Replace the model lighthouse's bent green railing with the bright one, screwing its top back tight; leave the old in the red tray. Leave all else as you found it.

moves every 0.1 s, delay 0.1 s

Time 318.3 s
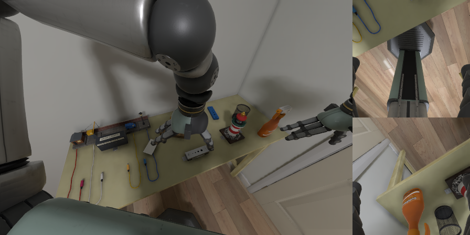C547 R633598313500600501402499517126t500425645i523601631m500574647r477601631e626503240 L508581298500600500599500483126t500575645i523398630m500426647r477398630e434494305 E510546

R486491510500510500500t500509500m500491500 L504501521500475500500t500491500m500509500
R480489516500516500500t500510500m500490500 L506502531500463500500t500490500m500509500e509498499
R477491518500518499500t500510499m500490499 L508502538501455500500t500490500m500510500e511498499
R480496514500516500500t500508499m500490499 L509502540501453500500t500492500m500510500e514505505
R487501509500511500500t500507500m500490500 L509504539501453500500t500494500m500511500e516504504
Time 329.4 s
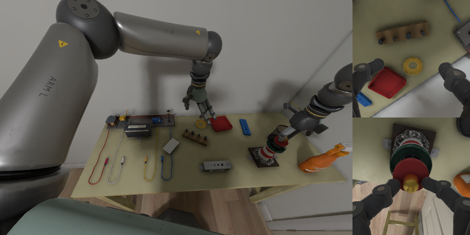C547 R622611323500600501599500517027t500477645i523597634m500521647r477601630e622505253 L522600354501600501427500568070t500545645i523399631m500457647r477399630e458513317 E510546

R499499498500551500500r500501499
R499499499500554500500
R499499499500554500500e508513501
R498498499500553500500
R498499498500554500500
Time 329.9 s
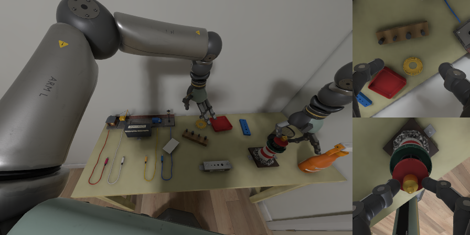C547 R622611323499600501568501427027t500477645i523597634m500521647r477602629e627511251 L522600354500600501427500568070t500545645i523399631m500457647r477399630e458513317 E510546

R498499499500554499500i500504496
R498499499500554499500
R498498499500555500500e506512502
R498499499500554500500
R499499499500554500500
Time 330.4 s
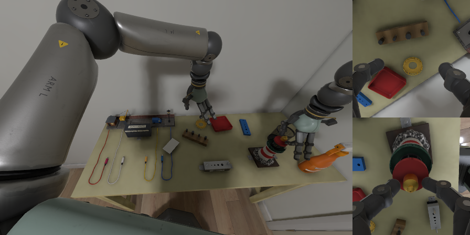C547 R621611323500600501474500403027t500477645i523597634m500521647r477602629e630516251 L522600354501600501427500568070t500545645i523399631m500457647r477399630e458513317 E510546

R499499499501554500500e499501503
R499499499500554500500
R498498499500554500500e497498504
R498499499500554500500
R499499499500555500500
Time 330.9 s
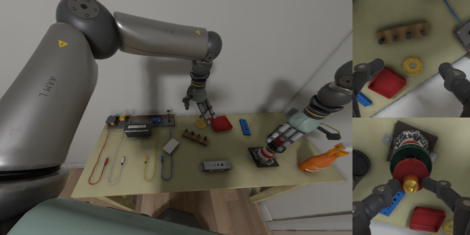C547 R621611323500600501404500471027t500477645i523597634m500521647r477602629e630516251 L522600354501600501427500568070t500545645i523399631m500457647r477399630e458513317 E510546

R499499499500554500500e498499504
R499499499500554500500
R498498500500554500500e498499503
R499499499500554500500e497498503
R499499499500554499500
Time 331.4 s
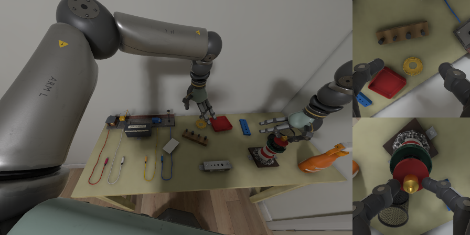C547 R622611323499600501425499567027t500477645i523597634m500521647r477602629e629515251 L522600354500600501427500568070t500545645i523399631m500457647r477399630e458512317 E510546

R499498499500554499500e499500503
R499499499501554500500
R499499499501554500500e500502502
R499499499500554500500e497498504
R499498499500554500500
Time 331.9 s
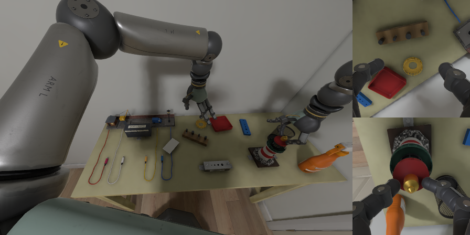C547 R622611323500600501507499600027t500477645i523597634m500521647r477602629e630516251 L522600354500600501427500568070t500545645i523399631m500457647r477399630e458512317 E510546

R498499499500554500500t500503500i500506495m500496500
R499499499500551500500t500507500m500495500
R499499498500538500500t500510500m500495500
R499499498501518500500t500505500m500495500
Rt500498500m500495500
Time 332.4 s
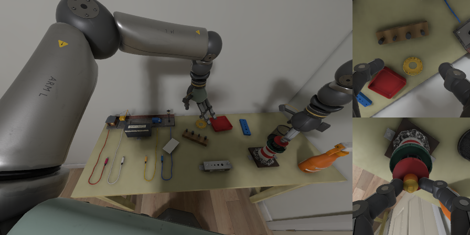C547 R622611323500600501580500561017t500482645i523602630m500517647r477602629e631518251 L522600354500600501427500568070t500545645i523399631m500457647r477399630e458513317 E510546

Rt500503499m500495498r500500501
Rt500508497i500498502m500489495r500497502
Rt500513495i500494505m500484492r500494505
R498499499500496500500t500513495i500492507m500484493r500494505
R498498499500479500500t500513495i500493506r500494505
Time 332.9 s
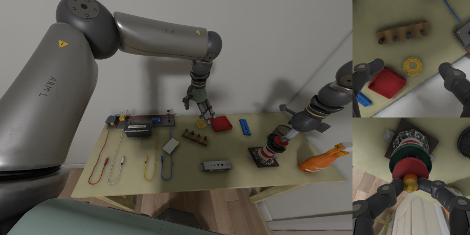C547 R622611323500600501578500562014t500483645i523597634m500514646r477598633e631518251 L522600354500600501427500568070t500545645i523399631m500457647r477399630e458513317 E510546

R498498500500461500500i500494505r500494505
R498499500500451499500i500494504m500484493r500493505
R498498499500447499500r500493504
R498498499500445500500i500497502r500493504
R498499499500445500500i500495503r500493504
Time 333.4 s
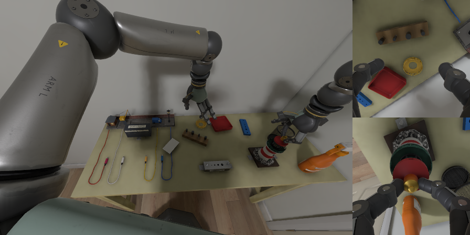C547 R622611323500600501502499600014t500483645i523589640m500515646r477588640e628514251 L522600354500600501427500568070t500545645i523399631m500457647r477399630e458513317 E510546

R498498499500445500500r500493504
R498498499500445500500r500493504
R498499499500445500500
R498499499500445500500i500498501r500496502
R498498498500445500500
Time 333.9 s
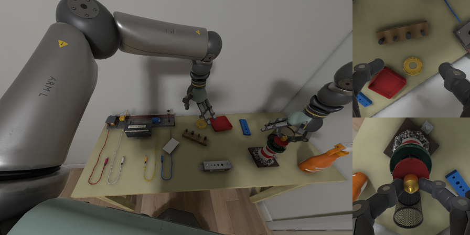C547 R621611323500600501415499553014t500483645i523585642m500515646r477579645e625508252 L522600354500600501427500568070t500545645i523399631m500457647r477399630e458512317 E510546

R498498498500445500500e492492505
R498499498500445499500i500498501e498500504
R499499498500445499500
R499499498500446500500e500502503
R499499498500446500500i500498501
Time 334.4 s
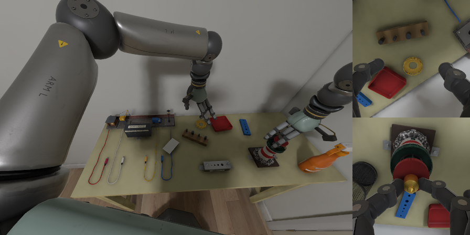C547 R621611323500600501411500455014t500483645i523583643m500515646r477578645e623506252 L522600354501600501427500568070t500545645i523399631m500457647r477399630e458512317 E510546

R499499498500445500500e501503503
R499498498500445500500
R499499499500445500500e501503503
R499499499500446499500e499502504
R499499498500446500500e501503503
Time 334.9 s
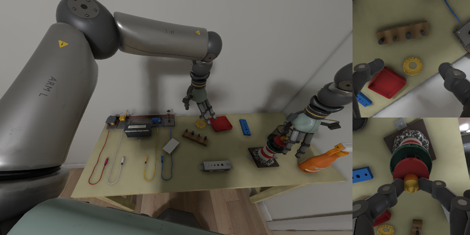C547 R622611323500600501492501400014t500483645i523581644m500515646r477578645e623506252 L522600354500600501427500568070t500545645i523399631m500457647r477399630e458513317 E510546

R499499498500445500500e498500503
R499499499500446500500e500502503
R499499499500446499500
R499499499500445500500e500502503
R499498499500445500500
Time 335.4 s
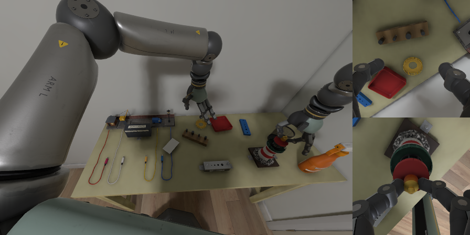C547 R622611323500600501581500441014t500483645i523581644m500515646r477578645e623506253 L522600354501600501427500568070t500545645i523399631m500457647r477399630e458513317 E510546

R500499499500445500500e495496504
R499499499500445499500t500509497i500499500m500487495
R499499499500448500500t500503499m500496499
R499499499500454500500t500499500i500501500m500501500
R499499499500471500500i500501500
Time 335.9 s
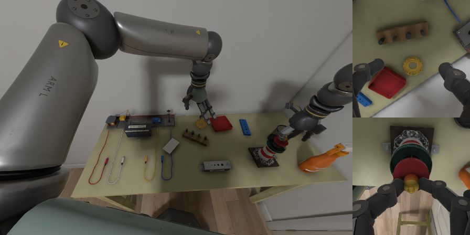C547 R622611323500600501594500534016t500482645i523581644m500516646r477578645e619501254 L522600354501600501427500568070t500545645i523399631m500457647r477399630e458513317 E510546

Rt500499500m500501500
hold
Rt500497500m500503500
Rt500496500
R499499499501511500500
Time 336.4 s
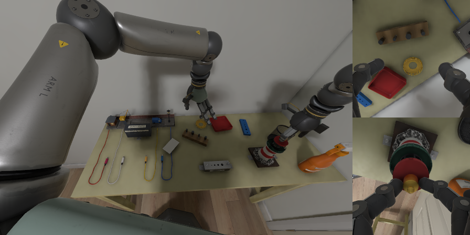C547 R622611323500600500591500542022t500479645i523581644m500519647r477578645e618501254 L522600354500600501427500568070t500545645i523399631m500457647r477399630e458513317 E510546

R499499499501530500500i500508495m500502500r500509495
R499499499500546500500i500514491r500514492e510512500
R499499499500552500500i500516489r500516491
R499499499500554500500i500512491m500501500r500515490
R498498499500554500500i500508493r500511492
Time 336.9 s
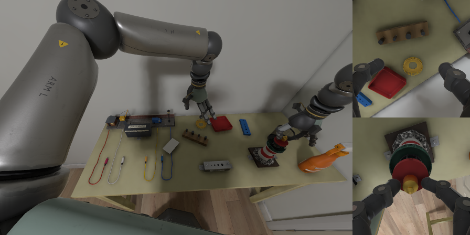C547 R622611323500600501594501465026t500477645i523597634m500521647r477596635e623506252 L522600354500600501427500568070t500545645i523399631m500457647r477399630e458513317 E510546

R498498499500555500500i500505496e508513502
R498499499500555500500r500504497
R498499498500555500500i500502499
R499499499500555500500
R498499499500554500500r500501499e506512503
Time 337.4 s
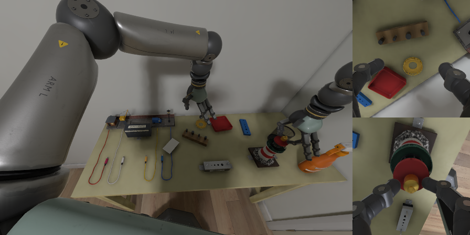C547 R622611323500600501517501402026t500477645i523603629m500521647r477601631e627511251 L522600354500600501427500568070t500545645i523399631m500457647r477399630e458513317 E510546

R498499499500554500500r500502498
R499499499500555500500i500501499
R499499499500555500500
R498499499500555500500
R498499499500554500500e499501504
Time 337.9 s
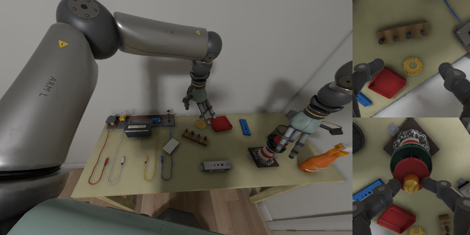C547 R621611323500600501425500434026t500477645i523601630m500521647r477601631e630516251 L522600354500600501427500568070t500545645i523399631m500457647r477399630e458513317 E510546

R498499500500555500500
R498498500500554500500e497498504
R499499499500555500500
R499498499500555500500e498500504
R499499499500555500500e498499504
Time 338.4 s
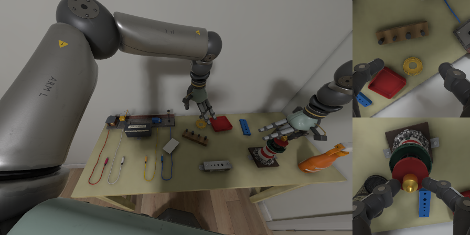C547 R621611323500600501404499529026t500477645i523601630m500521647r477601631e630516251 L522600354500600501427500568070t500545645i523399631m500457647r477399630e458513317 E510546

R499499499500555500500
R499499499500555500500e498500503
R499499499500555500500
R499498499500554500500
R499498499500554500500e498498503
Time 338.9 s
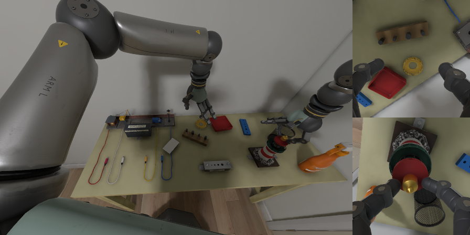C547 R622610323500600501467499594026t500477645i523601630m500521647r477601631e629516252 L522600354500600501427500568070t500545645i523399631m500457647r477399630e458512317 E510546

R499499499500554500500
R498499499500555499500
R498499499500554499500t500504500m500496500r500502498
R499499499501552500500t500505500m500495500e500501502
R499499499501539500500t500505500m500495500
